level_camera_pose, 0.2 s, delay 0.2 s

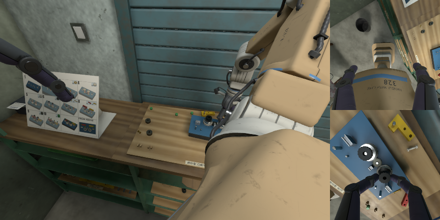R 282 452 462, 1 100 0, 81 -1 58, 24, tips 0 -21 146, 0 19 147. L -188 106 102, 0 100 0, 58 0 81, 126, tips 0 75 146, 0 -74 147. Base. Head -54 40. Camera 543, 0 65 76, 100 0 0
R570613365501600500581499558024t500500500i500500500 L453526275500600500558500581126t500500500i500500500 B500500500 E500500

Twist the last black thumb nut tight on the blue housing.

R570613366501600500594499533006t500517494i500482492
